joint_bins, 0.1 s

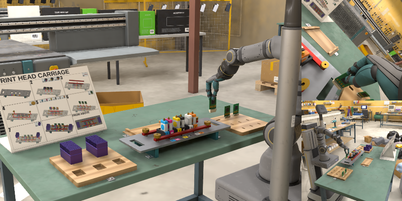R joints -23 -14 -32 118 -1 34 -10, 456 -58 976, 5 -1 -100, 100 -1 5, 0, tips 13 35 104, 19 45 105, 4 44 105. Torso joints 431. Base. Camera -693 1029 1390, 80 -54 -26, -56 -83 -1

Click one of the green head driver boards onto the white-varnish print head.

130 128 143 125 119 132 148 0 128 128 128 128 128 128 128 128 128 128 128 128 128
